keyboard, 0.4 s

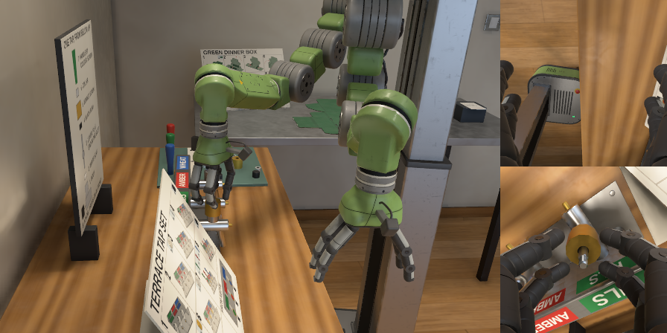R -62 495 982, 0 100 0, -44 0 -90, 32, tips 20 -25 147, 18 23 147, -18 23 146, -18 -23 146. L 203 459 674, 0 100 0, -100 0 -7, 126, tips 18 74 147, 18 -74 147, -18 -74 147, -18 74 147. Base. Camera 648, 2 39 92, 100 -4 0

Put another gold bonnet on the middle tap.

R> d2 r58 w7 x1 thumb 0 4 -1 index 0 -4 0 middle 0 -4 0 ring 0 3 0
